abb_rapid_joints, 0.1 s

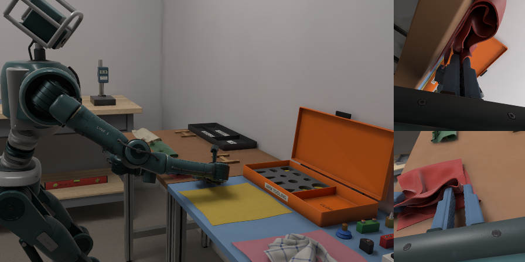R joints 50 18 -20 30 100 -91 77, 584 -155 27, 3 96 -28, 100 -3 0, 14. L joints 45 -4 -95 79 -36 -79 27, 488 -139 28, 97 -15 -17, 21 32 92, 3. Torso joints 365. Base. Camera 0 -1504 526, 38 90 -23, 92 -38 3
T_ROB_R: MoveAbsJ [50.3,17.5,-20.1,29.5,100.2,-90.8,77.1], vmax, fine, tool0;
T_ROB_R: g_MoveTo 14.2;
T_ROB_L: MoveAbsJ [44.6,-4.2,-94.9,79.1,-36.4,-78.9,27.0], vmax, fine, tool0;
T_ROB_L: g_MoveTo 2.6;
Set_torso [364.9];
Set_base [0.0,0.0,0.0];

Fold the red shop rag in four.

T_ROB_R: MoveAbsJ [51.1,18.8,-20.0,28.9,99.9,-92.1,76.9], vmax, fine, tool0;
T_ROB_L: g_MoveTo 0.4;
Set_base [0.1,0.0,0.0];
